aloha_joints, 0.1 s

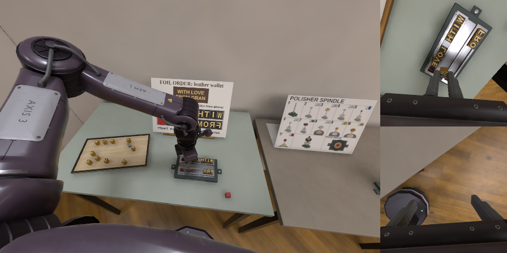R joints 6 15 69 98 1 -114 -48, 223 -641 85, 0 0 -100, -39 -92 0, 110. L joints 107 23 -122 110 -61 4 -66, 422 85 100, 4 1 -100, -87 -50 -4, 16. Torso joints 797. Base. Head 11 49. Camera 132 13 655, 64 13 -75, 20 -98 0
[1.864, 0.409, -2.130, 1.926, -1.073, 0.065, -1.151, 0.14, 0.100, 0.270, 1.210, 1.707, 0.018, -1.994, -0.842, 1.00, 0.797, 0.000, 0.000, 0.000, 0.199, 0.850]

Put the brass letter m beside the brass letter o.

[1.867, 0.271, -2.121, 1.943, -1.050, 0.013, -1.296, 0.00, 0.100, 0.270, 1.209, 1.711, 0.018, -1.998, -0.842, 1.00, 0.796, 0.000, 0.000, 0.000, 0.196, 0.850]
